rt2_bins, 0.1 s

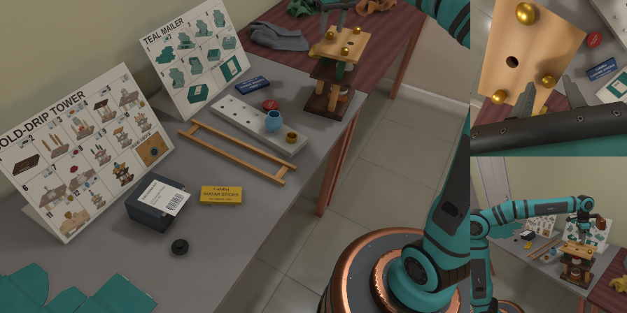R 627 -323 272, 0 0 -100, 64 76 0, 46. Camera 210 736 821, 42 -55 -72, -80 -60 0

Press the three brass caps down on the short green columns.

0 125 139 135 128 128 128 130
